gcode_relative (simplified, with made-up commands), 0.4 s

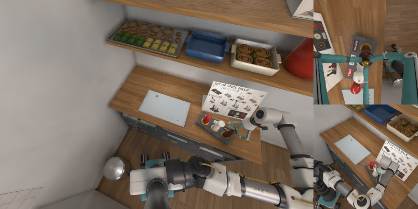R 248 -615 169, 0 0 -100, -50 87 0, 23, tips 0 -18 167, 16 9 167, -16 9 167. Base. Camera 65 -18 1010, 48 -4 -87, -10 -100 -1

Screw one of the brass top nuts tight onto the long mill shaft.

G91 G1 X0.0 Y0.3 Z0.4 A0.0 B0.1 C50.3 S24.0
M100 (middle) -0.9 -0.1 0.0
